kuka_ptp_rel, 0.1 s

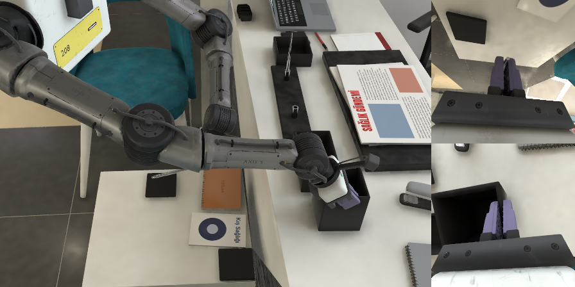R joints 73 8 -74 34 66 -44 5, 806 -110 861, 59 23 -78, 36 -93 0, 6. L joints 47 29 -88 94 74 -71 88, 365 68 655, -33 -22 -92, 44 -90 6, 4. Torso joints 292. Base. Camera 782 -916 1707, -25 70 -67, 94 35 1

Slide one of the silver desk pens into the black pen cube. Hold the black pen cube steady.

R: PTP_REL {A1 0.03, A2 -0.07, A3 0.04, A4 -0.18, A5 0.06, A6 0.02, A7 -0.15}
R: GRIP(0.0)
L: PTP_REL {A1 1.73, A2 0.60, A3 0.68, A4 3.29, A5 -1.30, A6 -1.58, A7 2.19}
L: GRIP(0.0)
